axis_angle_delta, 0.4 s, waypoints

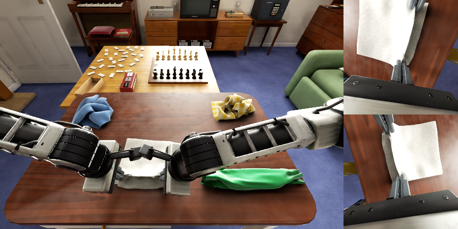R 306 21 835, 21 34 -92, 98 -4 21, 2. L 308 150 836, 20 -7 -98, -98 3 -20, 2. Base. Head 0 46. Camera 121 0 1276, 70 0 -72, 0 -100 0

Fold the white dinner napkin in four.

right position: -0.1 -0.1 -0.4; rotation: 0.01 -1.00 0.00 0.5; gripper: 0.5
left position: -0.2 0.0 -0.5; rotation: 0.00 -1.00 -0.01 0.7; gripper: 0.4
base: 0.0 0.0 0.0
